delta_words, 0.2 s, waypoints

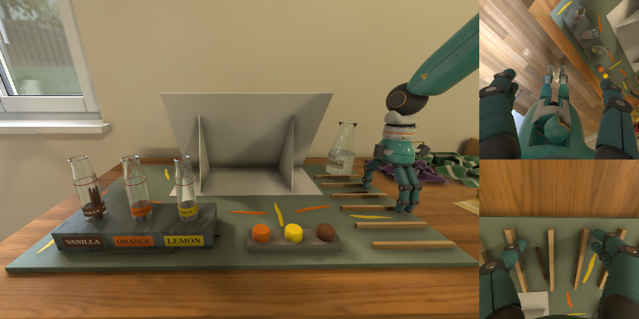R 372 262 432, 0 100 -7, 9 -7 -99, 103, tips 0 -61 145, 12 60 146, -12 60 146. L -223 -135 153, 0 100 0, 70 0 72, 126, tips 0 75 145, 12 -74 147, -12 -74 147. Base. Head -46 21. Camera 293, 0 36 93, 100 0 0

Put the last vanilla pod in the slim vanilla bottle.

R right 1 up 1 tipaway 0 close 1t500500500i500500500m500500500 L right 0 B500500500 E501500
